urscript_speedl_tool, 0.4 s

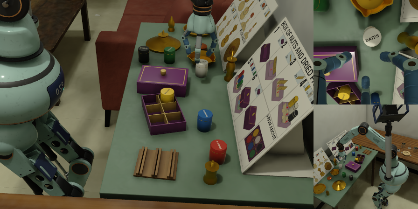R 146 587 1084, -1 100 -1, 77 -1 -64, 61, tips 0 -39 146, 33 20 146, -33 19 147. Base. Camera 1476, 0 60 80, 100 0 0

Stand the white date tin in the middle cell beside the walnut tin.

speedl(in_tool([0.096, -0.007, 0.042, 0.01, 0.01, -0.23]), a=5)
rq_move(145)
set_thumb([0.000, 0.000, 0.000])
set_index([0.000, 0.000, 0.000])
set_middle([0.000, 0.000, 0.000])
set_base([0.000, 0.000, 0.000])
